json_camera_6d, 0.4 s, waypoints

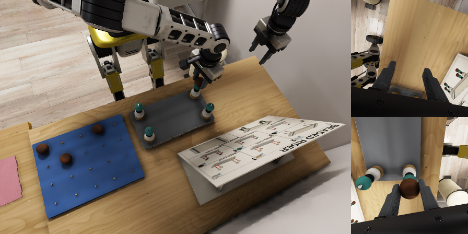R 88 -129 749, -11 40 91, -59 -76 26, 35. L 300 -227 753, -11 40 91, 46 83 -31, 53. Base. Camera 740, 11 -40 -91
{"right": {"position": [0.088, -0.129, 0.749], "rotation": [-0.799, 0.513, -0.315, -0.593, -0.762, 0.261], "gripper": 0.035}, "left": {"position": [0.300, -0.227, 0.753], "rotation": [0.881, -0.387, 0.271, 0.460, 0.833, -0.307], "gripper": 0.053}, "base": [0.000, 0.000, 0.000]}

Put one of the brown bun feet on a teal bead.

{"right": {"position": [0.088, -0.129, 0.750], "rotation": [-0.800, 0.512, -0.314, -0.591, -0.763, 0.262], "gripper": 0.050}, "left": {"position": [0.300, -0.227, 0.752], "rotation": [0.881, -0.387, 0.271, 0.460, 0.833, -0.307], "gripper": 0.053}, "base": [0.000, 0.000, 0.000]}
